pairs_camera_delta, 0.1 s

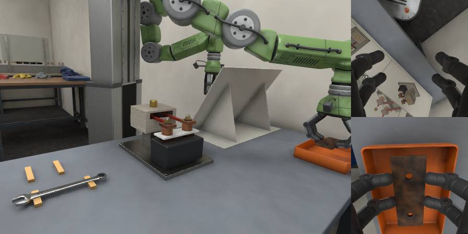R 460 83 644, -5 97 25, -63 -22 75, 37, tips 19 -27 130, 18 26 130, -18 26 131, -18 -27 130. L 162 -109 994, -5 97 25, 3 -24 97, 71, tips 18 44 147, 18 -43 146, -18 -44 147, -18 44 146. Base. Camera 271, 5 -97 -25

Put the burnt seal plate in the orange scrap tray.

R: position x=+1 y=+4 z=+2 grip=-15 thumb thumb_x=+0 thumb_y=+3 thumb_z=-2 index index_x=+0 index_y=-6 index_z=-2 middle middle_x=+0 middle_y=-5 middle_z=-2 ring ring_x=+0 ring_y=+6 ring_z=-2 | L: position x=+0 y=+0 z=+0 grip=+1 thumb thumb_x=+0 thumb_y=+0 thumb_z=+0 index index_x=+0 index_y=+0 index_z=+0 middle middle_x=+0 middle_y=+0 middle_z=+0 ring ring_x=+0 ring_y=+0 ring_z=+0 | base forward=+0 left=+0 turn_left=+0.0
